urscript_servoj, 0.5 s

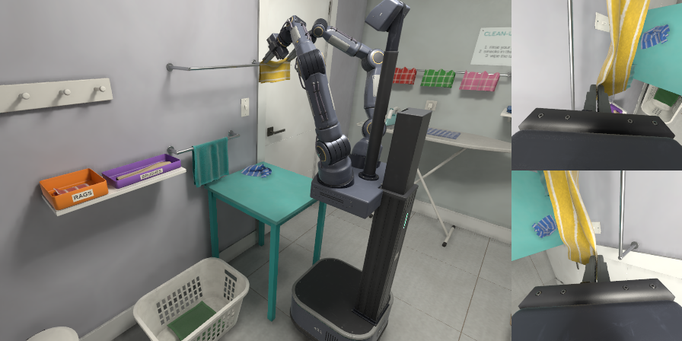R joints -23 16 24 61 -53 76 -54, 535 -100 729, 77 0 -64, 64 0 77, 2. L joints -24 17 24 61 -53 77 -53, 533 93 728, 77 0 -64, -64 -1 -77, 3. Torso joints 591. Base. Camera -467 1231 796, 62 -67 -40, -73 -68 1
servoj([-0.4096, 0.2865, 0.4192, 1.0672, -0.9184, 1.3337, -0.9500]) # right
rq_move(249) # right
servoj([-0.4242, 0.2933, 0.4233, 1.0714, -0.9318, 1.3394, -0.9258]) # left
rq_move(249) # left
set_torso([0.591])
set_base([0.000, 0.000, 0.0000])

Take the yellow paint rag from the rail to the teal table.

servoj([-0.3764, 0.2894, 0.4685, 1.0716, -0.9373, 1.3409, -0.9410]) # right
rq_move(247) # right
servoj([-0.4142, 0.2926, 0.4370, 1.0753, -0.9362, 1.3406, -0.9225]) # left
rq_move(247) # left
set_torso([0.554])
set_base([0.000, 0.000, -0.0002])
